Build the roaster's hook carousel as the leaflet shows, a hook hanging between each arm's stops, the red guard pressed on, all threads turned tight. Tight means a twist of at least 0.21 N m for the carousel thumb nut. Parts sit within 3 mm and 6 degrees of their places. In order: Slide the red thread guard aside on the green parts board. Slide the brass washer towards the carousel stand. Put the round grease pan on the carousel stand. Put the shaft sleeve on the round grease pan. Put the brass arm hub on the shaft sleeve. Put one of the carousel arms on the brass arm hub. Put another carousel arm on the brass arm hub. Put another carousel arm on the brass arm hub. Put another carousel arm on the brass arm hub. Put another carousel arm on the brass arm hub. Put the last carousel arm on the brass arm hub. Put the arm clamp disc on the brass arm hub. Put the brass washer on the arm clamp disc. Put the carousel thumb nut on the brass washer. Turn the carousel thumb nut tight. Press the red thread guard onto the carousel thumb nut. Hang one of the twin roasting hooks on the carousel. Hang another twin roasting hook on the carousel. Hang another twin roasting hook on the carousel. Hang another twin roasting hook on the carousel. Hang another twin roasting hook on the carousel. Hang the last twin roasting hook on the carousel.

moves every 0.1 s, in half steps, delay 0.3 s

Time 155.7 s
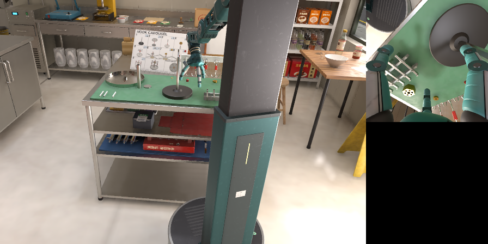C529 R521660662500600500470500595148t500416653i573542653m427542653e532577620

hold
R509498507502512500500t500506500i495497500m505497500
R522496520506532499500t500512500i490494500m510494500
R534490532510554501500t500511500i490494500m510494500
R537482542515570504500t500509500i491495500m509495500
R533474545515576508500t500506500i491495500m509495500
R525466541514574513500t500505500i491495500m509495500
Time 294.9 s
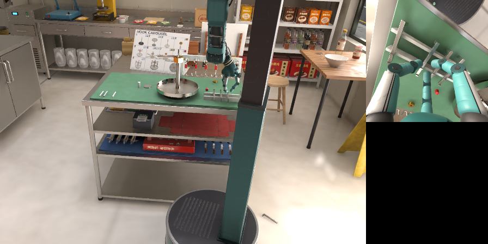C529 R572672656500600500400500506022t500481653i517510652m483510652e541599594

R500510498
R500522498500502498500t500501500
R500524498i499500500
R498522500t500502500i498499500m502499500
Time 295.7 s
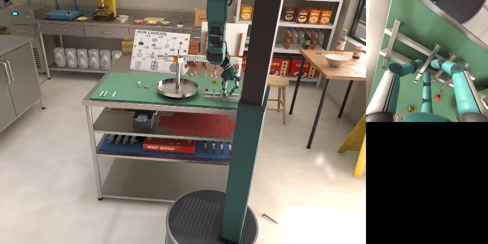C529 R571677656501600500400501507021t500482653i516509652m483510652e541599596

Rt500508497i493496497m507496497
Rt500511495i489493494m511494494
Rt500514493i486492491m514492491
Rt500515492i487492492
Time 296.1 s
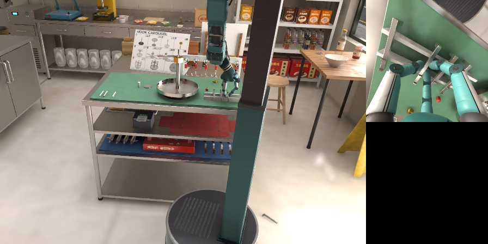C529 R571679656501600500400501507012t500485651i512507651m488507651e541598596

Rt500516492i487492492m513492492
R500496500
R500482500
R500468500
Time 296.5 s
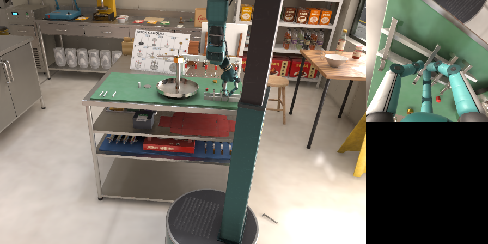C529 R571679656501600500400501507004t500485651i507504648m493504648e541598596

R500462500
R500462500
R500476498
hold
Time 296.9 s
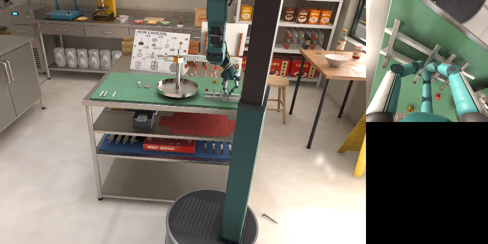C529 R571675656501600500400501507003t500485652i506504648m494504648e541599595

hold
hold
R476484517496492498500
R449466532492484497500
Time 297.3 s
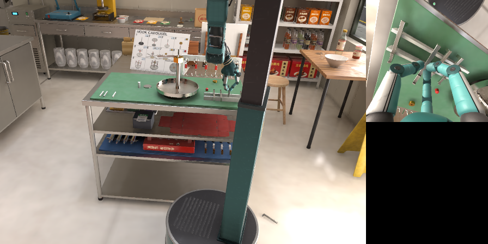C529 R571670656501600500400501507003t500485652i506504648m494504648e541600593

R423448545489480495500
R407440553487476493500
R400434556489474493500
R399432552491474493500
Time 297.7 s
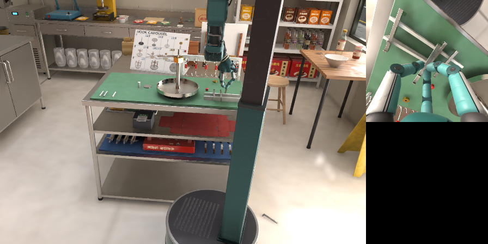C529 R566667659502600497400502501003t500485652i506504648m494504648e539598596

R401430548495474493500
R401430546499476490500
R398428544501476492500
R398428544503474492500
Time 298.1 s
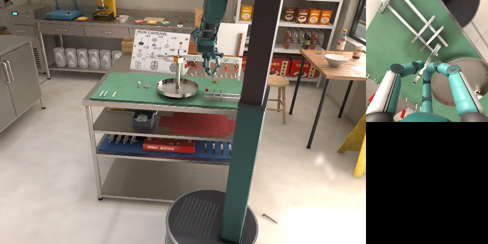C529 R545653671509599490402507482003t500485652i506504648m494504648e529591607

R398428540505474493500
R397430536507476493500
R395432530511478495500
R392438524514480498500
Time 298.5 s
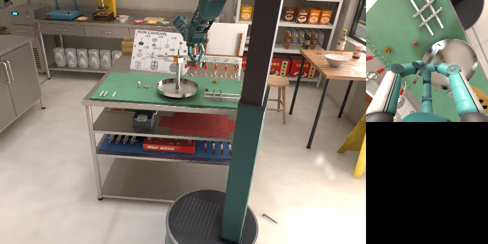C529 R521635682519598494409515461003t500485652i506504648m494504648e516583615

R392454510512488503500
R403472497511496505500
R439496491509500505500
R475514493504504504500
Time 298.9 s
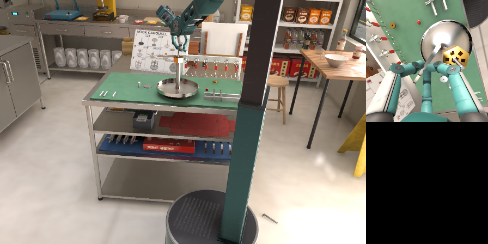C529 R497621688522597506417521449003t500485652i506504648m494504648e502574617

R496512496
hold
hold
R500500500
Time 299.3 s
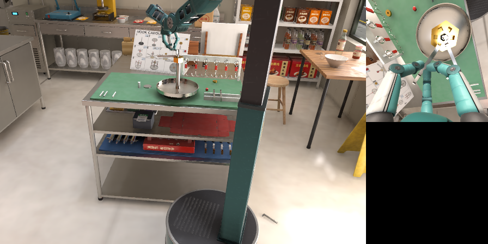C529 R486621687519598510416522451003t500485652i506504648m494504648e495570616

hold
R500500500
R500502498
R502504498
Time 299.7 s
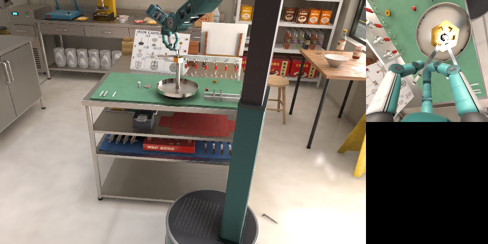C529 R486621687519598510416521451003t500485652i506504648m494504648e495570616

R500508498500500502500
R500514498
R502516498
R502516496
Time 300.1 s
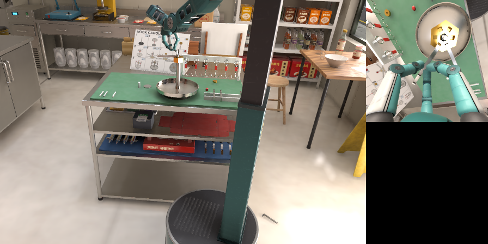C529 R486622687519598510416521451003t500485652i506504648m494504648e495570616

R502518498
R500520498
R500514500
hold
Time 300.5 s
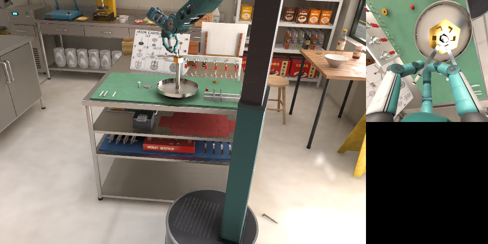C529 R486625686518598510415521451003t500485652i506504648m494504648e496571616

hold
hold
R502504496
R502506496
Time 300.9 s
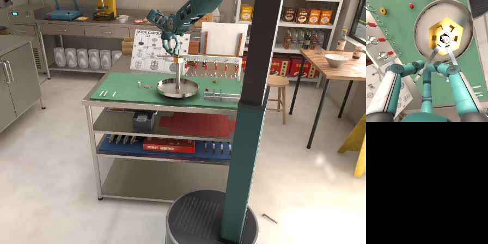C529 R486628686518598510415521451003t500485652i506504648m494504648e496571616

R502506496
hold
hold
hold
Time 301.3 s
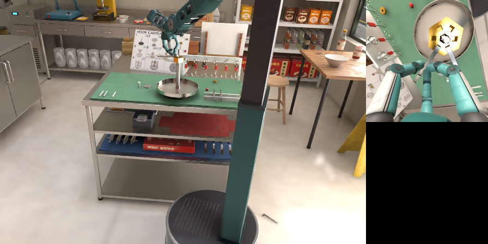C529 R486628686518598510415521451003t500485652i506503648m494504648e496572615

R504504496t500514493i491495494m510494494
Rt500506496i499500499m501499499
Rt500497500i510505504m491505503
Rt500493501i513507505m487507504
Rt500493501i514508505m487508504
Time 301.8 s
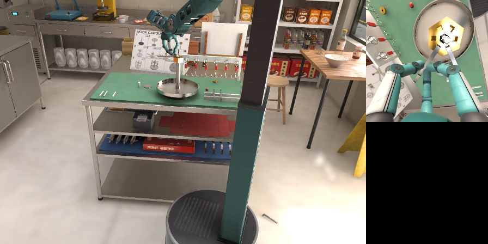C529 R486628686518598511415521451003t500485652i506504648m493504648e496572615

Ri508504502m493504502
Rt500499500i502501500
hold
R500486500498502500500
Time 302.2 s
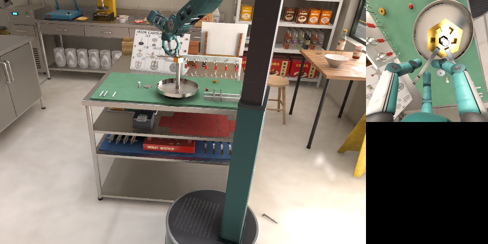C529 R487629686518598510415521451027t500477653i519511653m481511652e496572615

R504462500496502502500
R527452509495506509500t500501500i499499500m501499500
R569462522491514513500t500506498i493496497m507496497
R601488521487518514500t500502500i498499500m502499500
